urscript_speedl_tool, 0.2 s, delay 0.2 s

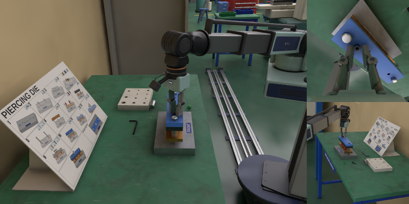R 61 409 719, 0 100 0, -69 0 72, 19. Base. Camera 556, -2 46 89, 100 4 0

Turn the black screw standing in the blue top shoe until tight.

speedl(in_tool([0.004, 0.015, -0.001, 0.00, 0.00, -2.09]), a=5)
rq_move(206)
set_base([0.000, 0.000, 0.00])
